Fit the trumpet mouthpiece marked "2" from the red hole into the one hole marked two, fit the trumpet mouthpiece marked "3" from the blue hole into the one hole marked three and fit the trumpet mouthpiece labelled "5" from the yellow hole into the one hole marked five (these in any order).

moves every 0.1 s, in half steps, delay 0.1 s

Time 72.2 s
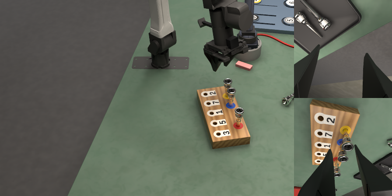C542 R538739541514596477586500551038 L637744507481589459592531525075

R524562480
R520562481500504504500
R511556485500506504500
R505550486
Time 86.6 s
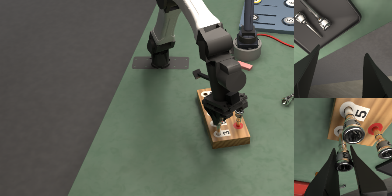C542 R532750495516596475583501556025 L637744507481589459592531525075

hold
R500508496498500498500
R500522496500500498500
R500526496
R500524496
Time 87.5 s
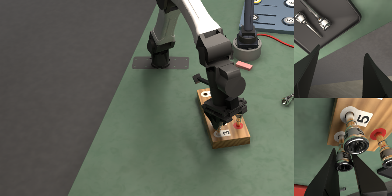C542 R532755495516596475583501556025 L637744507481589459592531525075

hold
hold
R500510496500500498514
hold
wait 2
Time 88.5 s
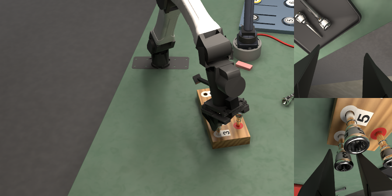C542 R532755495516595475583501556039 L637744507481589459592531525075

R498488502500502498500
R494466502498502500500
R492442505498504500500
R494422506496506500500
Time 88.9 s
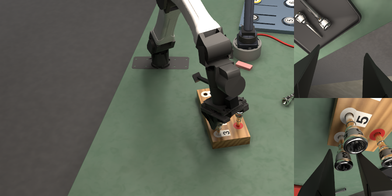C542 R531753496515596476583501555039 L637744507481589459592531525075

R513414515494508500500
R536422527494510500500
R549452536496508502500
R553482540498506502500
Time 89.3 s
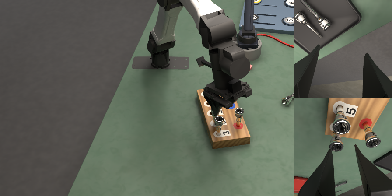C542 R535741500514596475586501551039 L637744507481589459592531525075

R543498538500506502500
R533502535502506502500
R520500526502504504500
R513498519
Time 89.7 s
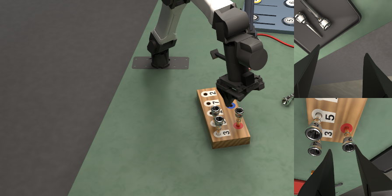C542 R544742506512596476587502549039 L637744507481589459592531525075

R505498512502502502500
hold
R499498508
hold
R500500504
R502514498
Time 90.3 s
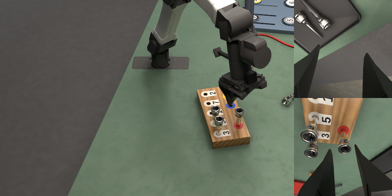C542 R545742507511596476588502548039 L637744507481589459592531525075

R507530491
R511548487
R511562485502500500500
R507564489
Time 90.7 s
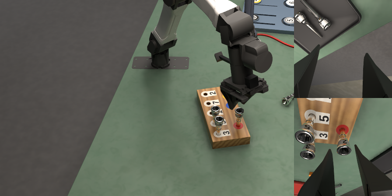C542 R546747505512596475588502548039 L637744507481589459592531525075

R509554493
R504540496
R500530496502500502500
R502522500
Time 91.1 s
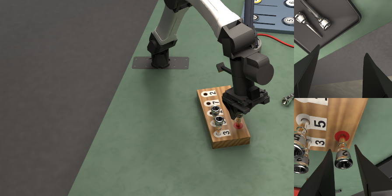C542 R547754504512596475588502548039 L637744507481589459592531525075

hold
hold
R500514500502500502462
hold
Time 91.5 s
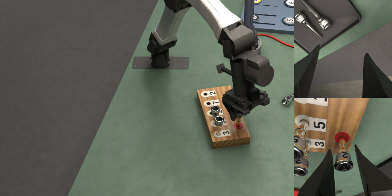C542 R547754504511596476588502548028 L637744507481589459592531525075

hold
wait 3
R502494498500500500500
R502474498498500498500
R504456498496500498500
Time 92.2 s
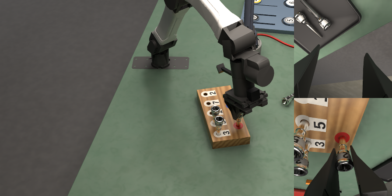C542 R547753504512596476588502548025 L637744507481589459592531525075

R504444500
R500430500496504498500
R498424506494508498500
R486434529494510498500
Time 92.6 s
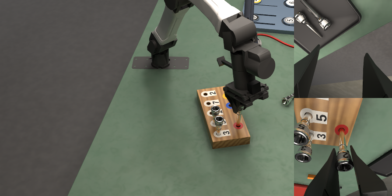C542 R547745504511596475589502546025 L637744507481589459592531525075

R470448552496512498500
R460466571496514498500
R455480581496516498500
R451490584496518498500
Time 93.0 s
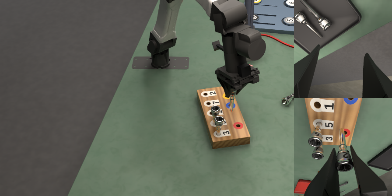C542 R541739514510596474592501540025 L637744507481589459592531525075

R453494581496518498500
R456496577498516500500
R458496573500514500500
R463496563500512500500
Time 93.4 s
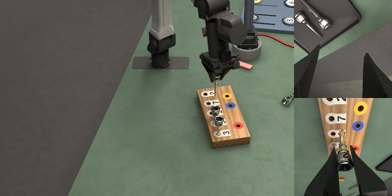C542 R531739531508596473596500528025 L637744507481589459592531525075

R467498556498510500500
R479508536
R488516521496504500500
R498518506
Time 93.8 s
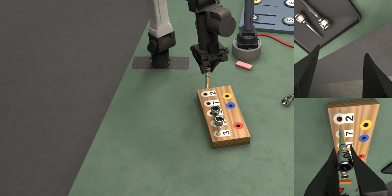C542 R526740538506596473597500525025 L637744507481589459592531525075

R500512500
R502504498496502498500
hold
R502496498
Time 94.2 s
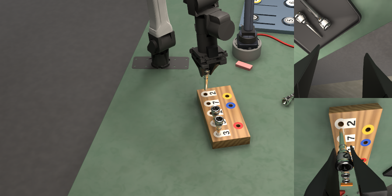C542 R526743539506596474597500524025 L637744507481589459592531525075

hold
R502498498
R502502496
R502508496498500498500
R502510498
R502514498
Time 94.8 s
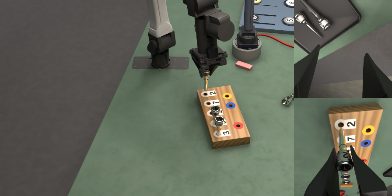C542 R526744539506596474597500524025 L637744507481589459592531525075

R502516500
R502514500
R502512498
R502512496
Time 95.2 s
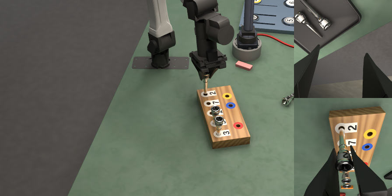C542 R526747539506596474597500524025 L637744507481589459592531525075

R502512496
R502514498
hold
hold
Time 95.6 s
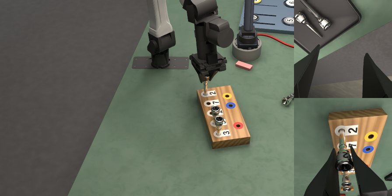C542 R525749539506596474597500524025 L637744507481589459592531525075

hold
R502512498498500500500
R502522498
R500528498500500502500
R502526496
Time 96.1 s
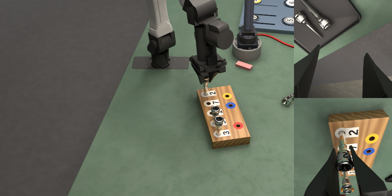C542 R526751539506596473597501524025 L637744507481589459592531525075

R502522496
R500516498
R500512498
hold
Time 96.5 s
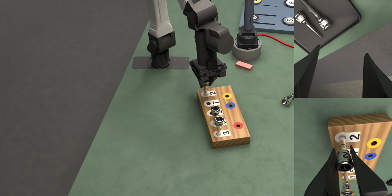C542 R526754539506596474597501524025 L637744507481589459592531525075

hold
R500500500500500500500
hold
hold
hold
R500500500500500500513
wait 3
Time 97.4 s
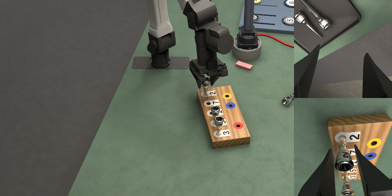C542 R526754539506596474597501524038 L637744507481589459592531525075

hold
hold
hold
hold
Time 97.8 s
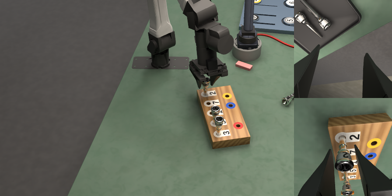C542 R526754539506596474597501524038 L637744507481589459592531525075

R500484500
R500466500498500500500
R500440502492500497500
R498422506486502497500
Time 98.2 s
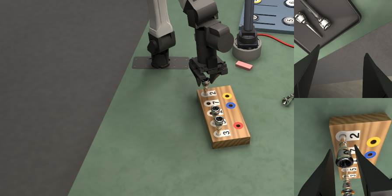C542 R525751540505597474597501524038 L637744507481589459592531525075

R494410522480502496500
R491412539480500496500
R484430555482500497500
R479448559484502497500
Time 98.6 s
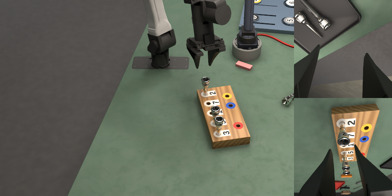C542 R524736545508593464597501524038 L637744507481589459592531525075

R482456551486502497500
R487462541488502497500
R490472529490500497500
R495478518
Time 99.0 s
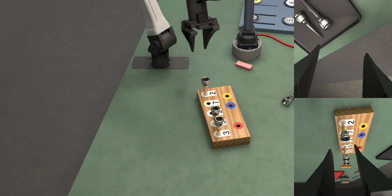C542 R521729554510589457597501524038 L637744507481589459592531525075

R495484508
hold
R498490502
R498490502496502500500
hold
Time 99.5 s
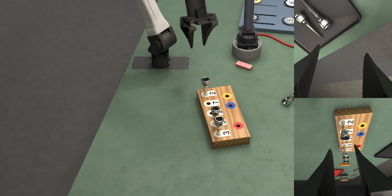C542 R521727555511589455597500524038 L637744507481589459592531525075

hold
hold
hold
hold
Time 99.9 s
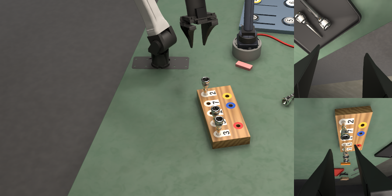C542 R521727555511588455597500524038 L637744507481589459592531525075

hold
hold
hold
hold
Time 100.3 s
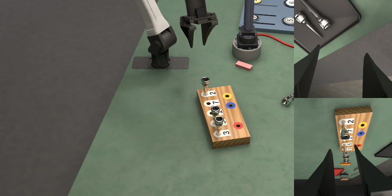C542 R521727555511588455597500524038 L637744507481589459592531525075

hold
hold
hold
hold
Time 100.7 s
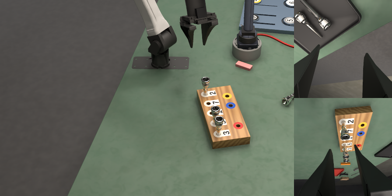C542 R521727555511588455597500524038 L637744507481589459592531525075

done
